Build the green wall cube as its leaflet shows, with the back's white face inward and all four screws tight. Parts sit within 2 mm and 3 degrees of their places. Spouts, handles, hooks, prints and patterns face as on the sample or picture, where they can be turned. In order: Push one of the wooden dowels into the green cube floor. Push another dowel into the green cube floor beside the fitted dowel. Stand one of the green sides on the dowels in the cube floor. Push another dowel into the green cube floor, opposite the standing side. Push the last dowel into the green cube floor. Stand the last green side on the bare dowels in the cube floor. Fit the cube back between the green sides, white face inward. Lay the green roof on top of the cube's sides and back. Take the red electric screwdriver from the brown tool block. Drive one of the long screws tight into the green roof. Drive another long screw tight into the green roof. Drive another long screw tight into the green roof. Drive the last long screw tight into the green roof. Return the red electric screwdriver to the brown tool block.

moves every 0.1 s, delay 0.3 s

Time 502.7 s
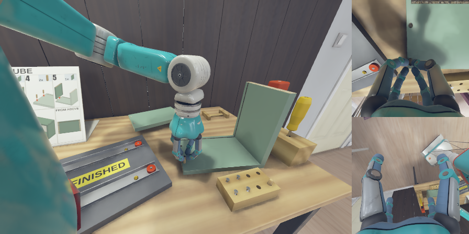C526 R619441187500600501430500571126t500427623i572500623m500572623r428500623e570411140 L506560314500600500563500578013t500512623i513500623m500486624r488500623e443492348 E546526

hold
Lt500496500i497500500m500505500r504500500
L500501501t500495500i496500500
L500502501t500495500i496500500m500506499r505500500
L500502500t500495500i496500500m500506499r505500500
L500502500t500495500i495500500m500505500r505500500
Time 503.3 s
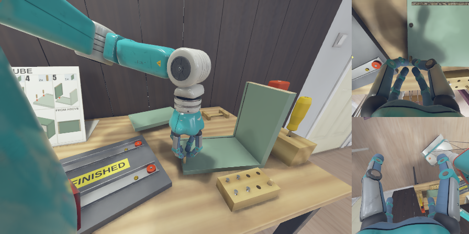C526 R619441187500600501430500571126t500427623i572500623m500572623r428500623e570411139 L506558314500600500563500578013t500513623i513500623m500487624r487500623e443491348 E546526

L499502500t500495500i495500500m500505500r506500500
L499503500i494500499m500505499r506500499
L499503500t500495498i495500498m500506498r506500497
L500504499t500493497i492500496m500509496r510500495
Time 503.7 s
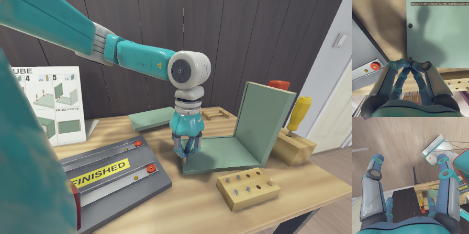C526 R619441187500600501430500571126t500427623i572500623m500572623r428500623e570411139 L506559315500600500563500578002t500507624i509500624m500492624r491500624e443492348 E546526

L500505499t500491495i488500493m500512493r512500493
L499506500
L499508500i492500495
L499509500i491500495
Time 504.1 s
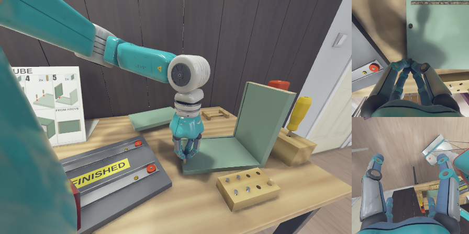C526 R619441187500600501430500571126t500427623i572500623m500572623r428500623e570411140 L506561315500600500563500578000t500506625i508500624m500494624r493500624e443493348 E546526

L499510500
L499511499m500512494
L499513500
L499514500
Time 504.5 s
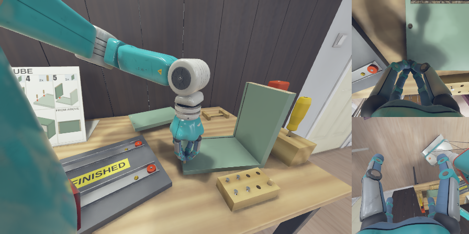C526 R619441187500600501430500571126t500427623i572500623m500572623r428500623e570412140 L506562315500600500563500578000t500505624i505500622m500494624r493500624e443494348 E546526

L499515500
L498512499
L497511499
Lt500490495i485500492m500519490r514500493
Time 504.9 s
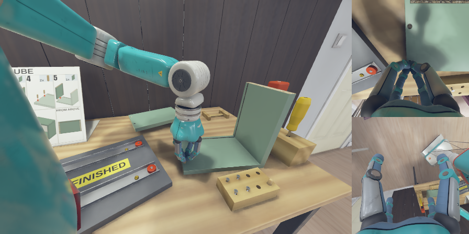C526 R619441187500600501430500571126t500427623i572500623m500572623r428500623e570412140 L506563315500600501563499578000t500505624i507500623m500491625r494500624e443494348 E546526

L498502499t500492496i488500494m500515492r511500494
L498493499t500497499i496500498m500505498r504500498
L498483499t500501500i501500500m500499500r499500500
L501475500t500502500i502500500m500498500r498500500
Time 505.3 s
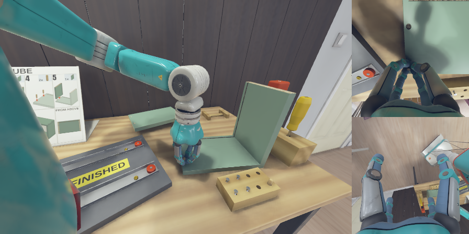C526 R619441187500600501430500571126t500427623i572500623m500572623r428500623e570411140 L506565315500600500563500578003t500505624i509500624m500489626r494500624e443495347 E546526

L505474497t500503499i503500499m500497499r497500499
L519481491500498500500t500507499i506500499m500495498r494500499
L535489485500497500500t500511499i508500499m500493498r490500499e540502496
L544494482500496500500t500508500i505500500m500495499r492500500
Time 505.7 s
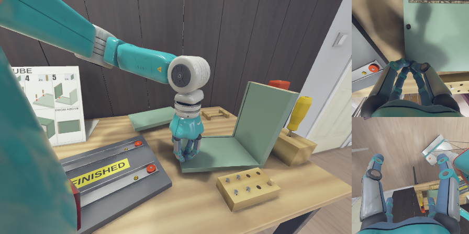C526 R619440187500600501430500571126t500427623i572500623m500572623r428500623e570411139 L506559314500600500563500578006t500506624i510500624m500488626r492500624e443492348 E546526

L545496481501496500500m500498499
L545497480500496500500t500501500
L545496480500496500500m500501499
L545496480500496499500
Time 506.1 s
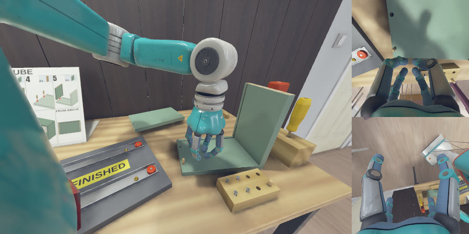C526 R619441187500600501430500571126t500427623i572500623m500572623r428500623e570412139 L519555309500600500560500580021t500516623i517500623m500482624r485500623e457493347 E546526

L545496481501496499500
L542496482501496499500
L535497484500496500500
L521497490
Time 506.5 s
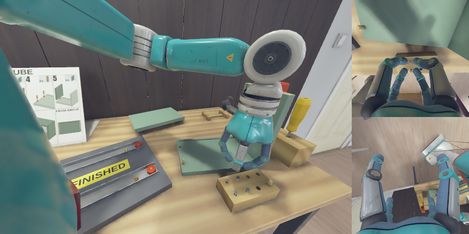C526 R619441187500600501430500571126t500427623i572500623m500572623r428500623e570412139 L538554301499600500555501584021t500517623i517500624m500483623r483500623e477496340 E546526

L507498497
hold
hold
L499507500
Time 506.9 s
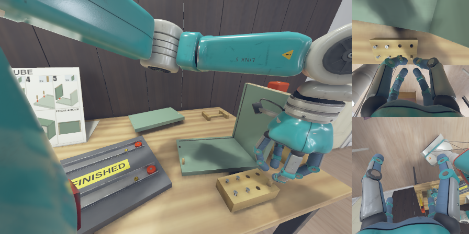C526 R619441187500600501430500571126t500427623i572500623m500572623r428500623e570412139 L553553294499600500550501586021t500517623i517500624m500483623r483500623e491496331 E546526

L499515500
L499517500
L499515500
L499513500
